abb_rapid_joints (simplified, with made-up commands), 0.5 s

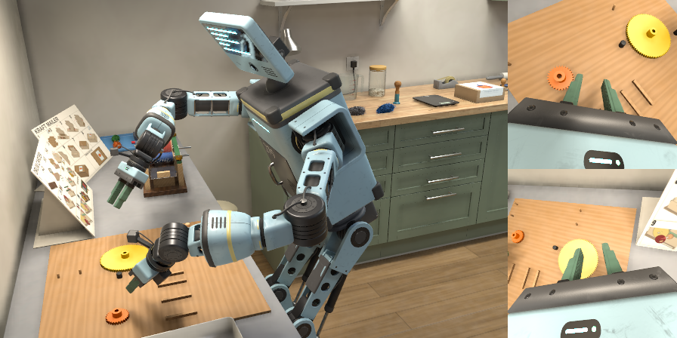R joints 119 15 -102 88 -122 55 64, 639 17 987, 62 25 -74, 37 -93 0, 36. L joints 86 60 -70 83 -78 48 -39, 615 345 895, 44 -50 -74, -75 -66 0, 36. Torso joints 434. Base. Camera 644 1488 1620, -28 -89 -36, -95 31 -4
T_ROB_R: MoveAbsJ [119.0,15.4,-102.2,87.5,-122.2,55.5,64.4], v10, fine, tool0;
T_ROB_R: g_MoveTo 35.5;
T_ROB_L: MoveAbsJ [85.5,60.4,-69.9,82.5,-77.8,48.0,-38.8], v10, fine, tool0;
T_ROB_L: g_MoveTo 35.8;
Set_torso [434.4];
Set_base [0.0,0.0,0.0];

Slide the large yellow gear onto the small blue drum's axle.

T_ROB_R: MoveAbsJ [115.5,11.9,-102.6,82.7,-121.2,49.8,56.9], v80, fine, tool0;
T_ROB_L: MoveAbsJ [87.4,55.3,-68.1,70.9,-74.8,52.6,-46.0], v100, fine, tool0;
Set_base [-0.1,0.0,0.0];
